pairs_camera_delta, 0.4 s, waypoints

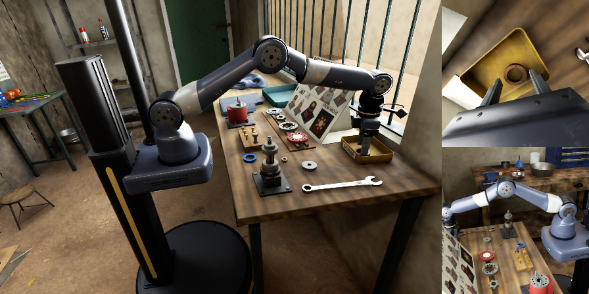R 495 -1 817, 12 87 48, -33 49 -80, 61. Base. Camera 491, -12 -87 -48

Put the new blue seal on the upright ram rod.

position x=-52 y=-32 z=-11 rotation rx=+1.5 ry=+10.6 rz=+5.9 grip=+7 | base forward=+0 left=+0 turn_left=+0.0
